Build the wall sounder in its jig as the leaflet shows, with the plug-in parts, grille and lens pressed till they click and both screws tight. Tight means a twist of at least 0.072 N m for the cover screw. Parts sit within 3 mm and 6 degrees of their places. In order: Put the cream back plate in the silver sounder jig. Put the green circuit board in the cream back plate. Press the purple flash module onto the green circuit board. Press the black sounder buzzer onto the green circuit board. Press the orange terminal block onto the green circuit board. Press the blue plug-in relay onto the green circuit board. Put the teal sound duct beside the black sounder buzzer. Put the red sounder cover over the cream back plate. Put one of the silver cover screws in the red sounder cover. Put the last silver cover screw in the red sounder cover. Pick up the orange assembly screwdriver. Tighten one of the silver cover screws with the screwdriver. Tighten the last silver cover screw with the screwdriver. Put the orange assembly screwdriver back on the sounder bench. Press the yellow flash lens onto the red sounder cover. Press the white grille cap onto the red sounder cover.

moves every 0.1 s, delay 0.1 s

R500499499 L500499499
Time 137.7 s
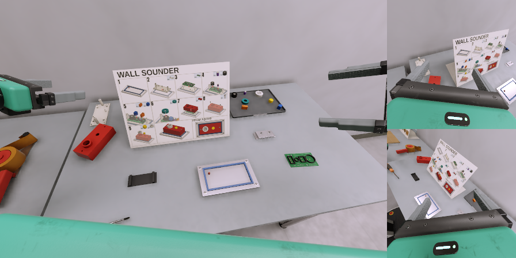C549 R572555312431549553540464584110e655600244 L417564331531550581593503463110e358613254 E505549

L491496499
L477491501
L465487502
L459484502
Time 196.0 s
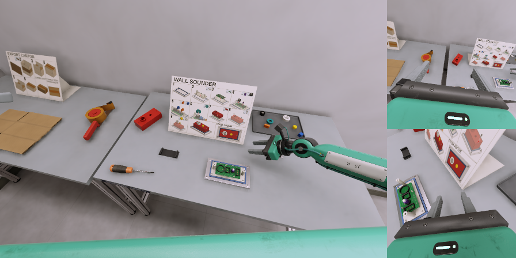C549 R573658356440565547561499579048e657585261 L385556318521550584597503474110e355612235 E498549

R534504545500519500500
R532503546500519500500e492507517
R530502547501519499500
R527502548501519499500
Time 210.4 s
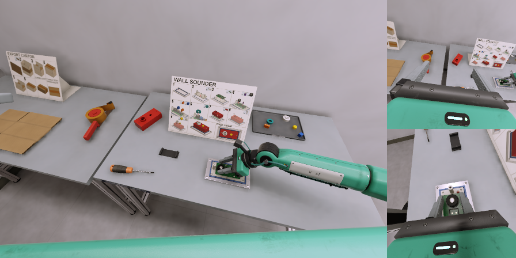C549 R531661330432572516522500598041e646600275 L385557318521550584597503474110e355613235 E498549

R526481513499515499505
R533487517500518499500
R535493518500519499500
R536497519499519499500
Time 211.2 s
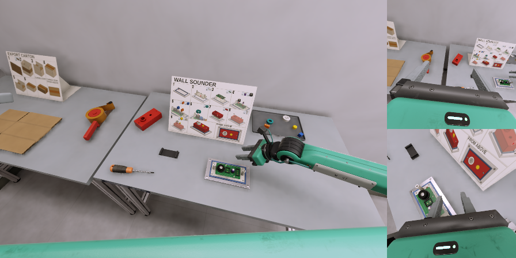C549 R557654344450574545566500575046e655591264 L385557318521550584597503474110e355613235 E498549

R530500519499519499500e502498497
R530501520499519499500e500501498
R528502520499519499500e498506499
R528502522499520499500e497507502
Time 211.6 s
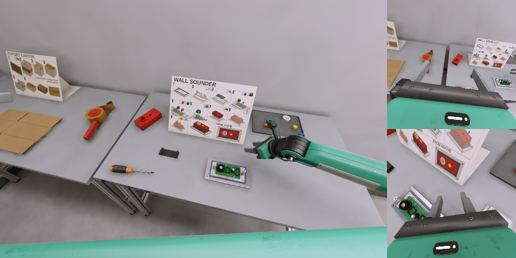C549 R570654353465575556584500554046e656590261 L385557318521550584597503474110e355612235 E498549

R526502522500520499500
R526502523500519499500
R524503523499519499500
R524503525499519499500
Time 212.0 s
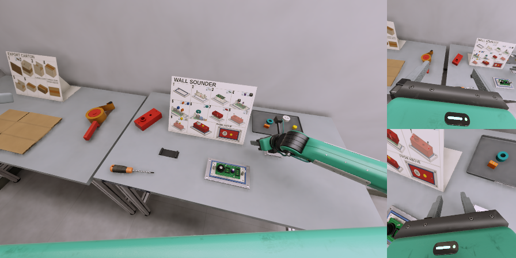C549 R581656363482576563596500528046e654593263 L385557318521550584597503474110e355613235 E498549

R524503526499519499500
R523503526499519500500
R522503527499520500500
R521505528499520499500
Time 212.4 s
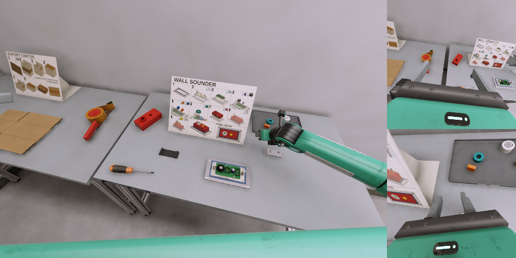C549 R590657374500577563600500500046e650599267 L385557318521550584597503474110e355613235 E498549

R521505529499519499500e482514523
R521505530499519500500e481512524
R521504531500519500500e479513525
R520505530500518500500
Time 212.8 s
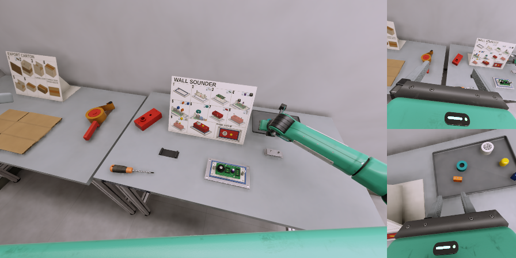C549 R600660387518578559596500471046e643605276 L385557318521550584597503474110e355613235 E498549

R518504528499515499500
R514503521499511499500
R510501514500508500500
R505500506
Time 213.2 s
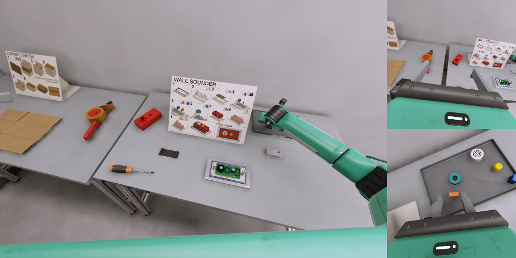C549 R606662397529579553588499453046e634609285 L385556318521550584597503474110e355612234 E498549

hold
hold
hold
hold
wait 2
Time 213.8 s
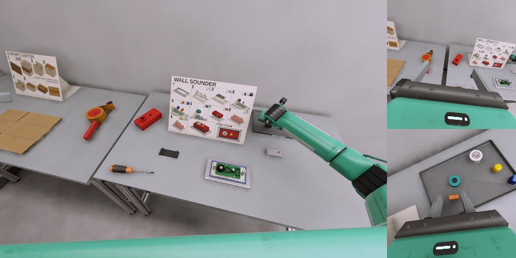C549 R607662398530579553587500451046e633610286 L385556318521550584597503474110e355612235 E498549

hold
R501499499
R502498500
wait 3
R505506502501501500494
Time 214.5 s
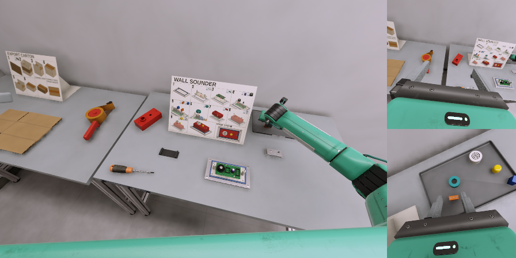C549 R607662398530579553587500451046e633610286 L385556318521550584597503474110e355612235 E498549

R509513505501502500500
R507516504
R503513501
R501507499
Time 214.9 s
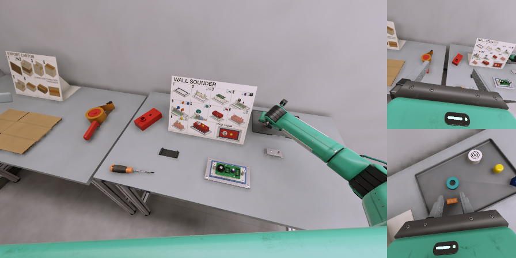C549 R610666400531579553586500449040e631611287 L385556318521550584597503474110e355612235 E498549

hold
hold
R500499499500500500460
hold
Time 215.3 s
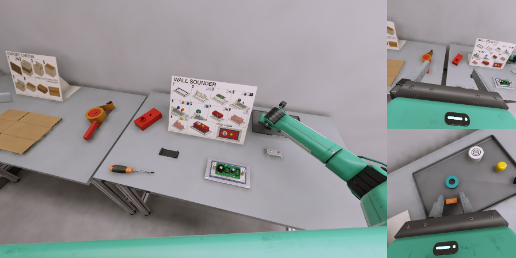C549 R610668400531579553586500449040e631612287 L385556318521550584597503474110e355612235 E498549

hold
hold
hold
hold
R500491499
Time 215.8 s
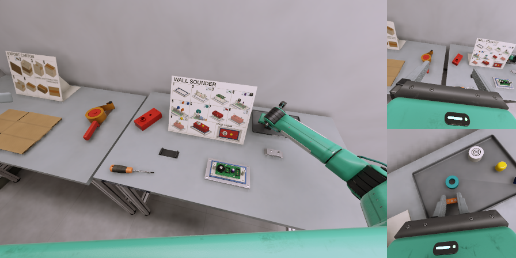C549 R610668400531579553586500449027e631612287 L385556318521550584597503474110e355612235 E498549

R500483497500498500500
R496474489500491500500
R492471479500485501500
R489472471500482501500
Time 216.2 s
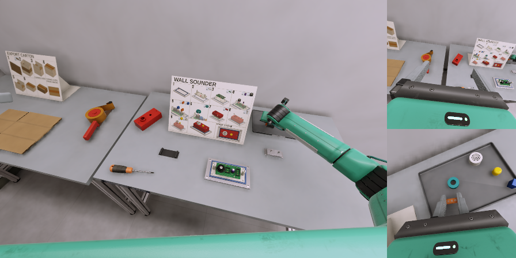C549 R609660397527579556590500457027e634609285 L385557318521550584597503474110e355612234 E498549

R486477467500481500500
R485481466500480500500
R486482467499480501500
R486484467499480501500
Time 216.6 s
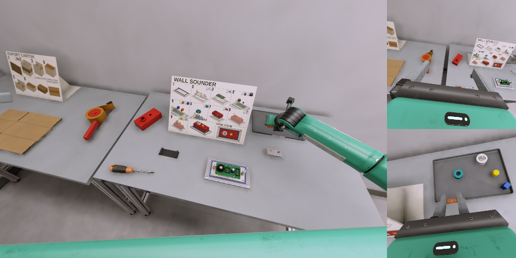C549 R603651385511578561599500483027e646601274 L385556318521550584597503474110e355612235 E498549

R486484467500480501500
R485486467500480501500
R483487468500480500500
R482489468500480500500
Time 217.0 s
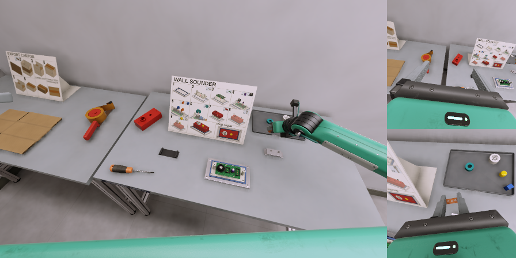C549 R597644372493579562599500512027e654591264 L385556318521550584597503474110e355612235 E498549

R481491469499480501500
R479494469499480501500
R477495470500480500500
R476498470500480500500
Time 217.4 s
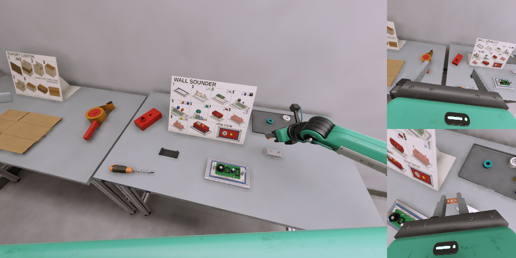C549 R588641359475579556592500540027e659583257 L385556318521550584597503474110e355612235 E498549

R475500471500480501500
R474502473500480501500
R472504474500480501500e500497502
R471507475500480500500
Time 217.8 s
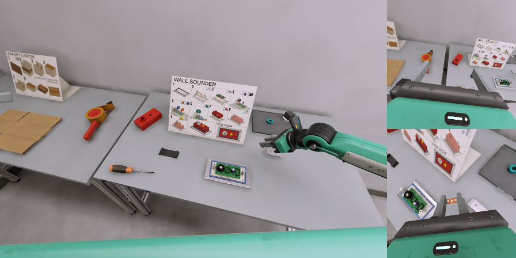C549 R577642347460579547576500565027e660579254 L385556318521550584597503474110e355612235 E498549

R470508476500480500500
R469511475500480500500
R469511475500481500500
R468513475500481500500
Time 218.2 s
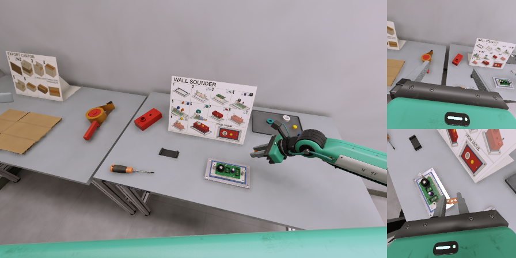C549 R565646337448579534554500584027e659581256 L385557318521550584597503474110e355612235 E498549

R467515475500480501500
R470519477500481501500
R477522481500484500500
R486521488500490500500
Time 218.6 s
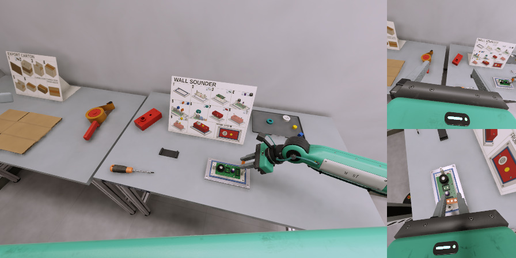C549 R552654328441578518529500596027e656589261 L385557318521550584597503474110e355612235 E498549

R495517495500496500500
R500509498
R501503499
hold
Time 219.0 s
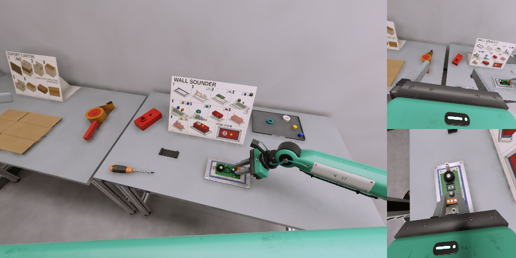C549 R549660326440579514523500597027e654594263 L385557318521550584597503474110e355612235 E498549

hold
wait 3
R501500499500499499500
R501501499
R500504499501499499500
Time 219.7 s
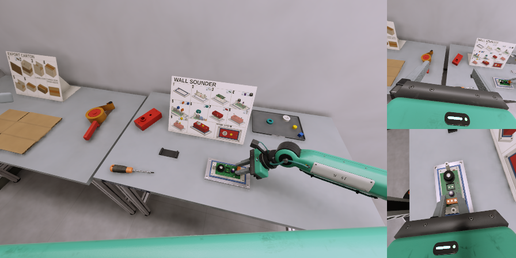C549 R550660326440579514522500597027e654594263 L385557318521550584597503474110e355612235 E498549

R500506499
R500506499
R501506499
hold
